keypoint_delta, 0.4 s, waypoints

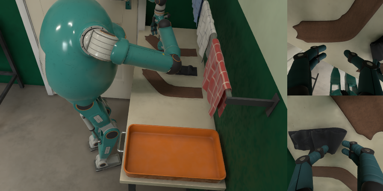R 177 919 1165, 16 99 -2, -98 16 13, 34, tips 0 -26 145, 12 25 147, -12 25 146. L 126 869 1363, 1 100 -1, 48 -1 -88, 45, tips 0 32 146, 12 -31 147, -12 -31 147. Base. Camera 1760, 3 72 69, 100 -4 0

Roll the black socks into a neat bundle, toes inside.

R500540507496500501505499500t500500500i500500499m500500500 L500500500498500504502500496t500500500i500500500m500500500 B500500500
